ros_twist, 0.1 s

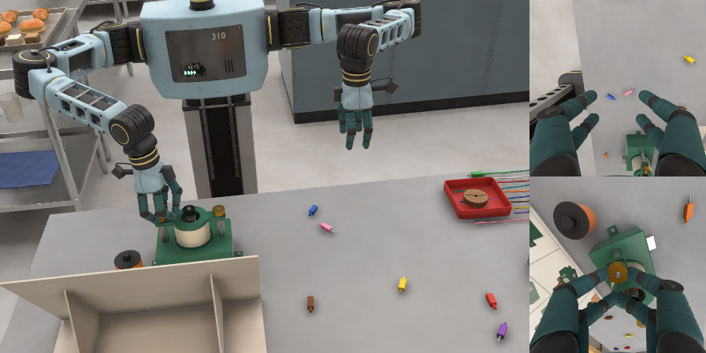R 527 -107 148, 7 16 -99, -92 38 0, 19, tips 18 -18 130, 19 18 130, -19 4 126, -19 -6 126. L 414 325 236, 0 0 -100, 100 0 0, 54, tips 19 35 131, 19 -35 131, -19 -35 131, -19 34 131. Base. Camera 1477 76 885, -82 3 -57, 8 99 -6

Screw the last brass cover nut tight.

right_twist: {linear: {x: 0.019, y: -0.011, z: 0.000}, angular: {x: -0.01, y: 0.03, z: -0.98}}
right_gripper: {position: 0.005}
right_thumb: {thumb_x: 0.000, thumb_y: 0.000, thumb_z: 0.000}
right_index: {index_x: 0.000, index_y: 0.000, index_z: 0.000}
right_middle: {middle_x: 0.000, middle_y: 0.000, middle_z: 0.000}
right_ring: {ring_x: 0.000, ring_y: 0.000, ring_z: 0.000}
left_twist: {linear: {x: 0.000, y: 0.000, z: 0.000}, angular: {x: 0.00, y: 0.00, z: 0.00}}
left_gripper: {position: 0.054}
left_thumb: {thumb_x: 0.000, thumb_y: 0.000, thumb_z: 0.000}
left_index: {index_x: 0.000, index_y: 0.000, index_z: 0.000}
left_middle: {middle_x: 0.000, middle_y: 0.000, middle_z: 0.000}
left_ring: {ring_x: 0.000, ring_y: 0.000, ring_z: 0.000}
cmd_vel: {linear: {x: 0.000, y: 0.000}, angular: {z: 0.00}}
